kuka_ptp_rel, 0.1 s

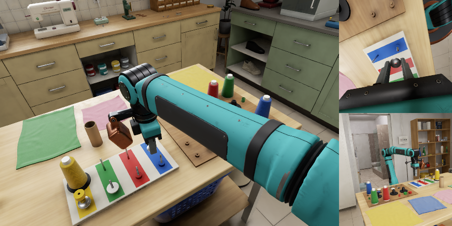R joints 5 -22 117 -1 85 -71, 432 -35 104, 0 -1 -100, -91 41 -1, 29. Camera 68 211 579, 58 -53 -63, -71 -71 -6

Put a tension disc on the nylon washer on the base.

PTP_REL {A1 -3.74, A2 0.54, A3 -0.47, A4 -0.01, A5 -0.06, A6 3.74}
GRIP(18.8)
